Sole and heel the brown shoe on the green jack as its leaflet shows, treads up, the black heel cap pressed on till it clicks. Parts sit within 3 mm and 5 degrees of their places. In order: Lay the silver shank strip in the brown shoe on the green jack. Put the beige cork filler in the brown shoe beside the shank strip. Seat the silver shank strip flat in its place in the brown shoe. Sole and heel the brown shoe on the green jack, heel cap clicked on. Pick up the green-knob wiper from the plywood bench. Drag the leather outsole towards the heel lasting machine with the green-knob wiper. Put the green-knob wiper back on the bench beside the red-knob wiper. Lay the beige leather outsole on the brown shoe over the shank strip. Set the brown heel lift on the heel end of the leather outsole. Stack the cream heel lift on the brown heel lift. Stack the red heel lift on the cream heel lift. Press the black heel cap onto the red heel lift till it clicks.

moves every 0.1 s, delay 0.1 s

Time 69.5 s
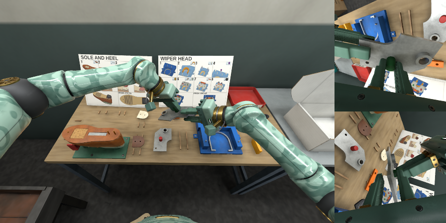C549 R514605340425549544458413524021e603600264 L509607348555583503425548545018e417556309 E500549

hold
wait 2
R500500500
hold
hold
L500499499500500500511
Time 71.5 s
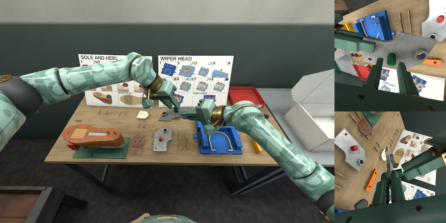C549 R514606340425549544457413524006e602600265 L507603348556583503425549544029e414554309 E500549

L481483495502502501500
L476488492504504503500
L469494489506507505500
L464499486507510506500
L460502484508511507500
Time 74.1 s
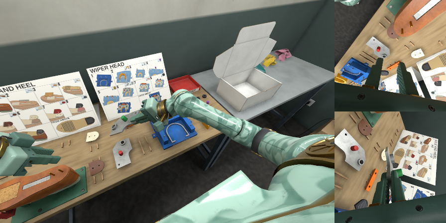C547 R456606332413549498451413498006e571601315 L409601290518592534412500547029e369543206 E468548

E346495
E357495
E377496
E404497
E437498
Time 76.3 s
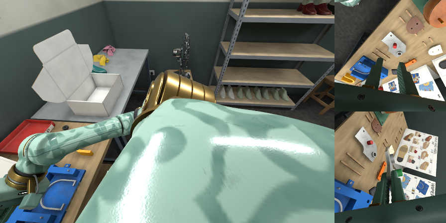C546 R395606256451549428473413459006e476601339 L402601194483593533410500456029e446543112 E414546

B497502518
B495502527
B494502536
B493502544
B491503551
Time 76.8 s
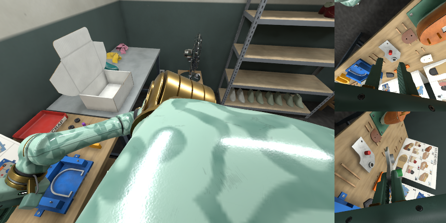C546 R395606256451549428473413459006e477601341 L402601194483593534410500456029e444543114 E414546

B490504557
B489503563
B488503570
B487504573
B487504576
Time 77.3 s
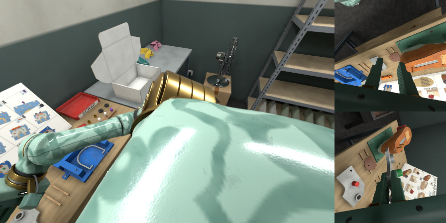C546 R395606256451549428473413459006e478601341 L402601194483593534410500456029e443543115 E414546

B486504580
B486504581
B486504580
B486504579
B486503576
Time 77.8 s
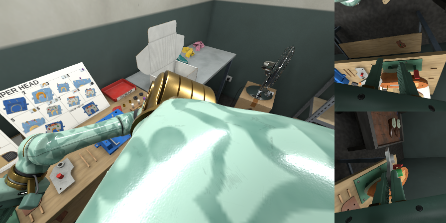C546 R395606257451549428473413459006e478601341 L402601194483593534410500456029e442543115 E414546

B487503574
B488504568
B489503564
B490503558
B491503552
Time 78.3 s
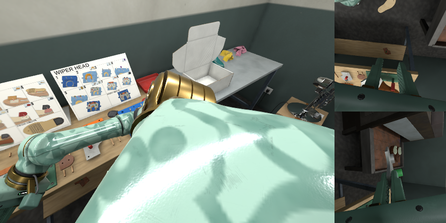C546 R395606257451549428473413459006e478601341 L402602194483593534410500456029e443543114 E414546

B492502544
B494502535
B495502527
B497501518
B499500509
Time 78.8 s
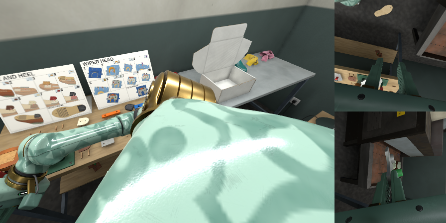C546 R395606257451549428473413459006e477601340 L402602194483593534410500456029e446543113 E414546

hold
hold
hold
hold
R501499500500500500500 E502500
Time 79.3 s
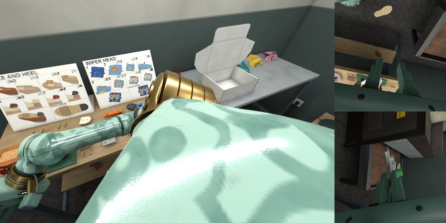C546 R395606257451549428473413459006e476601340 L402601194483593534410500456029e447543113 E414546

E516503
E541507
E572512
E602517
E626521
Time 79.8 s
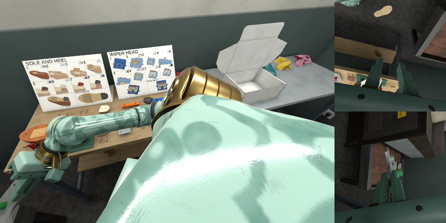C548 R402606277438550440464413465006e497600343 L396601215490593536403500475029e423543126 E426548

E645524
E655526
E656526
E648525
E632522
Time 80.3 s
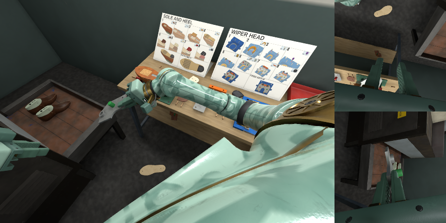C555 R461604336414550503450414501006e575598312 L413599296519593532414500552029e368541214 E471555

E608518
E577513
E544507
hold
hold
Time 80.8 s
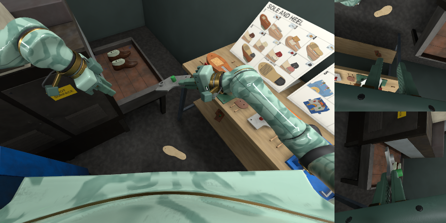C560 R512603342425550543456413524006e602597269 L450598330532593519448500586029e373539279 E499560

hold
hold
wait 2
R504501498500500500500
R509504496500500499500
R516508493499500497500
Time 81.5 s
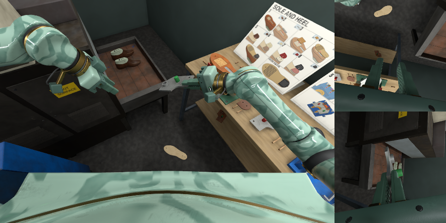C560 R515604342426551543456414525006e603597267 L452598331532593519450500586029e374539281 E500560

R522513491497500495500
R529517489496500494500
R533519487496500493500
R534519486496500492500
R534520486496500492500
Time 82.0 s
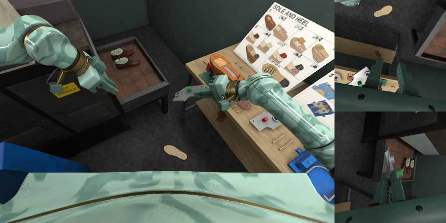C560 R529613336433563539446422531006e613592261 L452598331533593519450500586029e373539281 E500560

R533520487496500492500
R532520487496499493500
R527519488497497493500
R521517490499495493500e507494491
R512516492502492494500
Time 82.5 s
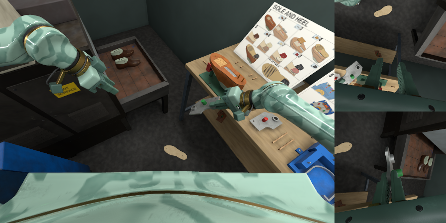C560 R546625330442575532433434535006e622583254 L452598331532593519450500586029e373539281 E500560

R505514493504489495500
R501513493505487495500
R498513494505487495500
R498513495505487496500
R498512495506486496500
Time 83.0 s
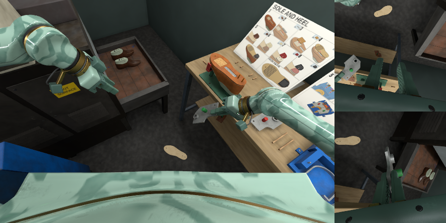C560 R548634326444579525421440514006e621584253 L452598331532593519450500586029e373539281 E500560

R498512494506486496500
R498513494505486496500
R498513494505487495500
R499512495505487495500
R499512494505486496500
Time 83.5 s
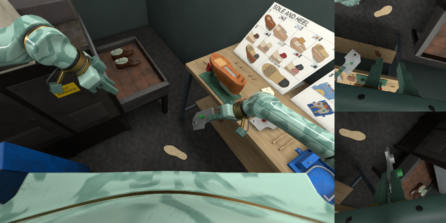C560 R547642323446582518416448486006e619587254 L452598331532593519450500586029e373539281 E500560

R499513495505487496500
R498513494506487496500
R499512495506486496500
R499513495505486496500
R498513495505486496500
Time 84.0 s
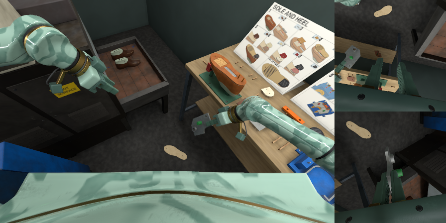C560 R546650321450586512419458459006e616590256 L452598331532593519450500586029e373539281 E500560

R499512495505487495500
R499512494505487495500
R499513494505486496500
R499513494505486496500
R499513495505486496500
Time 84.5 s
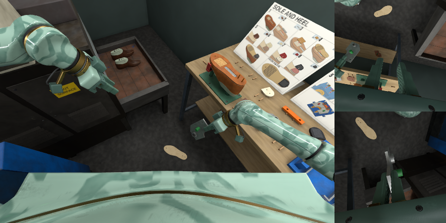C560 R545659318456589508430471435006e613593257 L452598331532593519450500586029e373539281 E500560

R499512495505487496500
R499512495505487496500
R499512495505486496500
R499513495505486495500
R499512496506487496500
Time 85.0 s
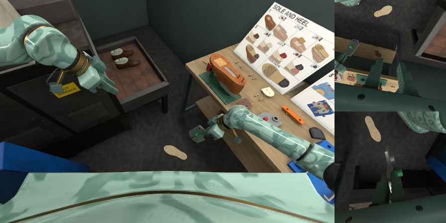C560 R545667315463593505447484417006e610595258 L452598331532593519450500586029e373539281 E500560

R499512495505487496500
R499513495505486496500
R499513496505486495500
R500513495505487495500
R499512495505486496500
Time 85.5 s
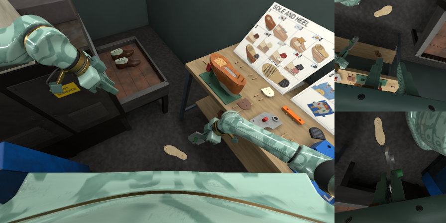C560 R544674313470595506468495405006e607598258 L452598331532593519450500586029e373539281 E500560

R498512495505486496500e494506497
R499512496505487496500
R499512495505487496500
R499512496505486495500
R499512496505486495500
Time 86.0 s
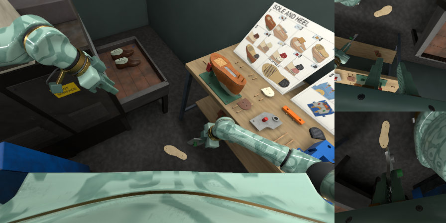C560 R544683311477597509496508400006e603601258 L452598331532593519450500586029e373539281 E500560

R499512496505487496500
R499512495505487496500
R499512495505486496500
R499512496505486495500
R499512496505486495500
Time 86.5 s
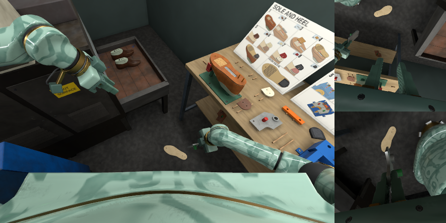C560 R543691309484598513524517404006e600603258 L452598331532593519450500586029e373539281 E500560

R499512496504487496500
R499511497504488496500
R499509497504490496500
R499505497503493498500
R500502497501495499500
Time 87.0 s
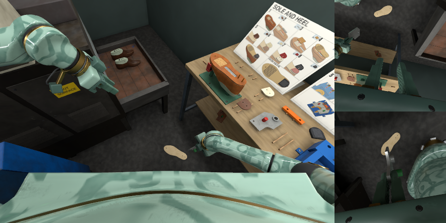C560 R543697308489598518545521413006e596605258 L452598331532593519450500586029e373539281 E500560

R500500499
hold
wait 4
R501498500
hold
R500497500
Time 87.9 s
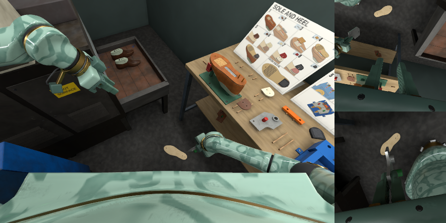C560 R543698307489598518549521415006e596605258 L452598331532593519450500586029e373539281 E500560

hold
hold
R500499500
L501500499500500499500
L505501497498500497500
L510503494496500495500
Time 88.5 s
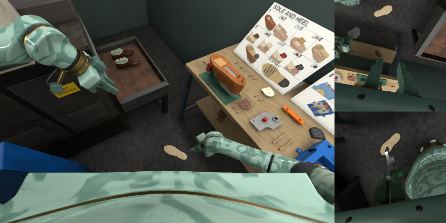C560 R543698307489598518549521415006e596605258 L452598331533592519450500586029e373540281 E500560

L514504492495501492500
L519504490493500489500
L523503488491499486500e502507502
L527502487489499483500e503508503
L530500488488497481500e504514503
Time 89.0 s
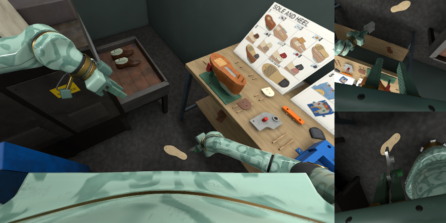C560 R543698307489598518549521415006e596605258 L461600326549587508451519585029e374543282 E500560

L533498490487494479500e503516502
L533495494486491476500e503517501
L531493500484488475500e503519500
L528492506484485475500e504521499
L524493513483481475500e504523498
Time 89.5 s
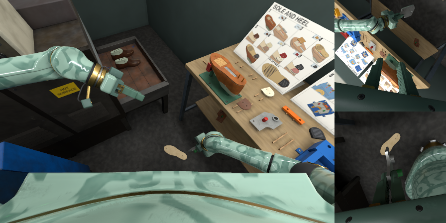C560 R543698307489598518549521415006e596605258 L478598323579561497457559568029e376552283 E500560

L518497521481477476500e505525497
L510503528480474479500e505525495
L502512533479471482500e505525493
L493523535477468485500e505527491
L485536534476467489500e505527490
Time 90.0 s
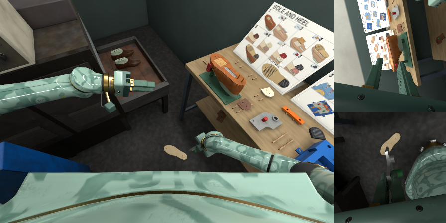C560 R543698307489598518549521415006e596605258 L486599336594527521469592522029e379564282 E500560

L478549528474467493500
L472560520471467497500
L469568507471469500500e505523486
L467574495470472503500e505524484
L467576481468475505500e505522483
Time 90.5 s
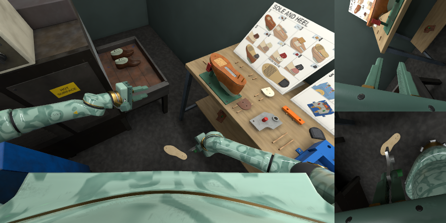C560 R543698307489598518549521415006e596605258 L474627349572538558485590459029e382578276 E500560

L469573469468478506500e505519484
L472569459468481507500e505517484
L476562452470484507500e505516485
L481553448472488506500e505514485
L485544448474490505500e504512487
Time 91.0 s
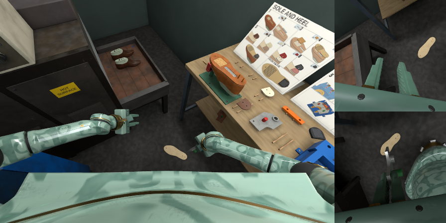C560 R543698307489598518549521415006e596605258 L458667331545577546504549413029e385588267 E500560

L488535450476492504500e504510489
L491528453479494503500e503508490
L494520461483496503500e503506492
L496513469486497502500e503505494
L498508478490498501500e502503496
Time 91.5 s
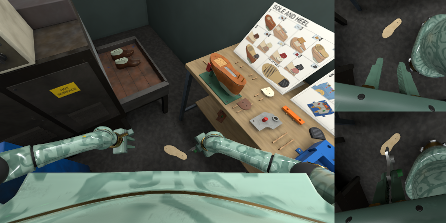C560 R543698307489598518549521415006e596605258 L453685305535593515515510402029e386593260 E500560

L499505487495499501500e501502498
L499502495498500500500e500501499
hold
L500499500
hold
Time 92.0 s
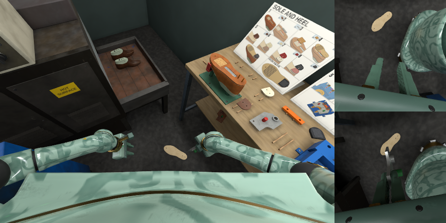C560 R543698307489598518549521415006e596605258 L452688299534594506517500402029e387594259 E500560

hold
R500500500 L500501500
R500503499e501505499 L500505499e500505500
R500506499e502509499 L500508499e499509501
R500510499e503512500 L500511500e499512501
R500513500e502515501 L500514500e499515501
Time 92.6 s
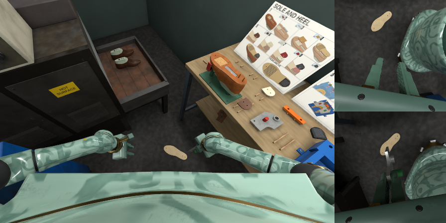C560 R543698306489598518549521415006e596605257 L452688298534594506517500401029e387594258 E500560

R500516499e502518501 L500518499e499519501
R500519499e502520501 L499520500e499521502
R499523500e501522502 L500524500e500522502
R499524500e500522502 L500525500500500500500e501523502
R500521499e501521502 L500523499e500522502
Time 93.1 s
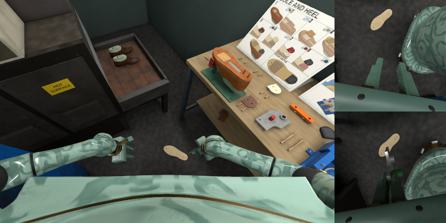C560 R543699303489598518549521415006e596606255 L452689294534594506517500401029e387595256 E500560

R501518499e503520501 L500520499e499521502
R500519500e502520501 L500520499e499521502
R500518499e502520502 L500519500e498520502
R500518499e503520502 L500519499e498521502
R500519499e502521502 L500520499e499521502
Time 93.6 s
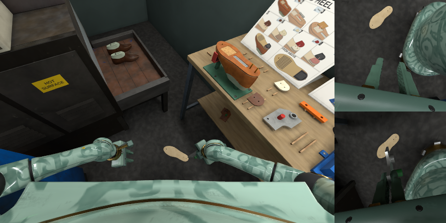C560 R543700298489598518548521415006e597606251 L452690290534594505517500401029e386595252 E500560

R499518500e502520502 L500520499499500500500e499521502
R499518500e502520502 L500520500e499520502
R500518499499500500500e502520501 L500519500e498520502
R500518499e503520501 L500518500e498520502
R500519500e503520502 L500520499e498521502
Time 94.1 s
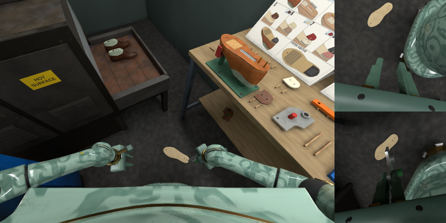C560 R543700293489598517549520415006e598606247 L452690285534594505517499401029e385595248 E500560

R500519500e503520502 L500521499e498521503
R500518500e504520501 L500519500e498520503
R500519499e503521501 L500520500e498521502
R500519499e503520501 L500520499e498521502
R500520499e503521502 L501521499e499521503
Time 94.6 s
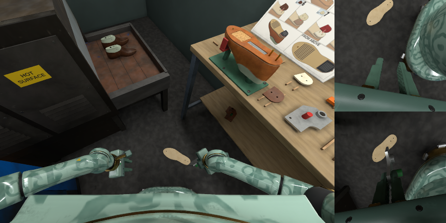C560 R542699287489598517549520415006e599606242 L452689278534594505517499401029e384595244 E500560

R500519500e503520502 L501520500e499521503
R500518500e503520501 L500519500e498520502
R500518499e503520501 L499520500e498520502
R500518499e503520502 L500520500e498520502
R500518500e503520502 L500520500e499520502
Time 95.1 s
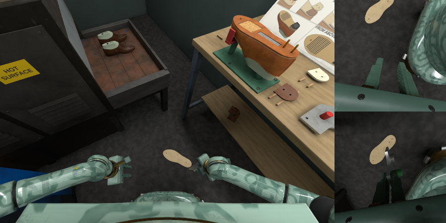C560 R543699280489598517549520415006e600606237 L452688272534594505517499401029e383594239 E500560

R499519500e502520502 L500520500e499520502
R500519500e502520501 L500520500e499520502
R500518500e502520501 L500520500e498520502
R500518499e503520502 L500519499e498520503
R500518500e503520502 L500519500e498520502
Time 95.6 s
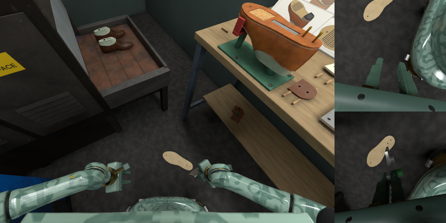C560 R543698274489598517549520415006e601605231 L452688265534594505517499401029e383593233 E500560

R500519500e502520502 L501520500e499520502
R500518500e502519501 L501520500e499520502
R500518500e502519501 L500519500e499519502
R500519500e502519501 L500519500e499519502
R500517500e502518501 L500519500e499519502
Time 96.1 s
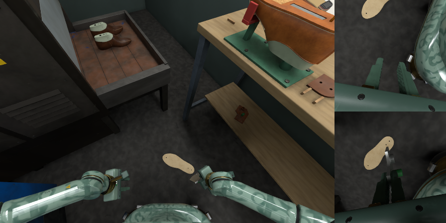C560 R543697266489598517548520415006e601604225 L452686258533594504517499401029e382592227 E500560

R500516500e503518501 L500518500501500500500e498518502
R500514500501500500500e504518501 L500515501e497517502
R499510501e504515500 L500512501e497515501
R500508501e502511499 L500509500e498511500
R500504501e501506499 L500505501e500506500
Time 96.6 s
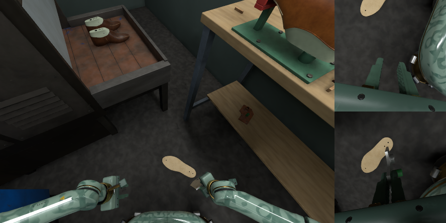C560 R543694260490598518548521415006e602602219 L452684251533594505517499401029e381590221 E500560

R500501501501500501500
hold
R500499499
hold
hold
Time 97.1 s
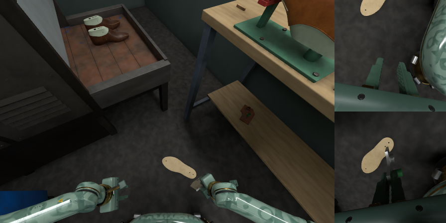C560 R543694259489598519548522415006e603602218 L452683251533594505517500401029e381590220 E500560

hold
L501500500e504503488
L501500500501500499500e510507476
L501500500e513508470
Le518509469
L501500500e522509467
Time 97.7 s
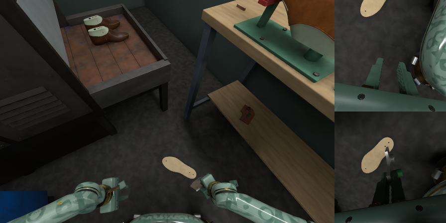C560 R543693259489598519548522415006e603602217 L452683251534594506517500401029e384592212 E500560

L501500500e526509467
Le530510468
L501500501e534510469
Le538510471
L501499501e543509473
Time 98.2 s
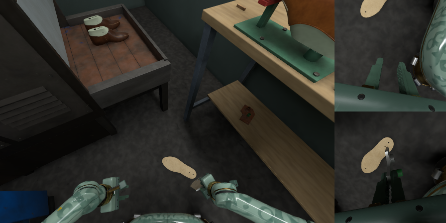C560 R543694259489598518548522415006e603602217 L452683251534594506517500401029e399597194 E500560

Le547508477
L501499501e550507481
Le552506487
Le537504493
hold
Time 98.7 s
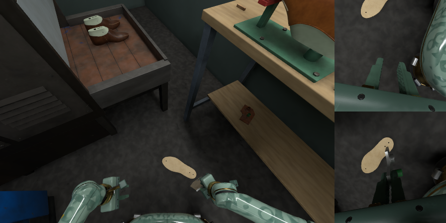C560 R543694259489598518548522415006e603602217 L452683250534594506517500401029e424601183 E500560

hold
L500500501
hold
hold
B503500498
B508501494
